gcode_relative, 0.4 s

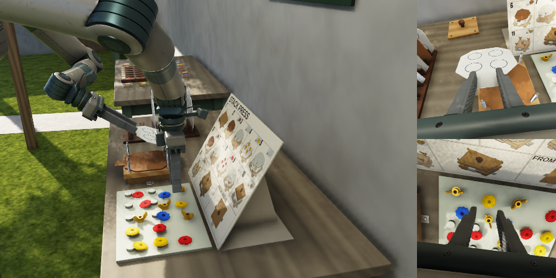R 553 -178 75, 0 0 -100, 0 -100 0, 40. L 451 109 151, 81 0 -59, 0 -100 0, 39. Base. Camera 451 -1146 596, 19 91 -37, 98 -21 -2

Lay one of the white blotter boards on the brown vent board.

T1 G91 G1 X6.2 Y-2.9 Z-8.4
T2 G91 G1 X-37.4 Y-30.8 Z-24.8 A-0.2 B-13.7 C0.2 S32.5
